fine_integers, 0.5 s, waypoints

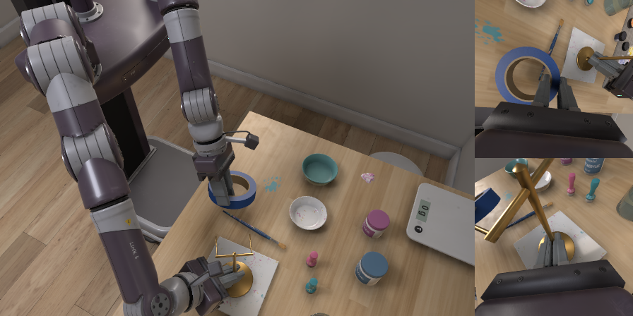R 566 -367 802, 37 69 -62, 88 -47 0, 7. L 473 -235 851, 38 -28 -88, 11 -93 34, 19. Camera 698 -604 1610, -27 51 -82, 89 46 0
56611,-36677,80201,-21282,-12740,-10372,658,47282,-23483,85126,27606,2444,5149,1924

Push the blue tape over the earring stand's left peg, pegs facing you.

56622,-36666,80163,-21298,-12763,-10369,0,51280,-24741,88139,23124,8381,4482,0
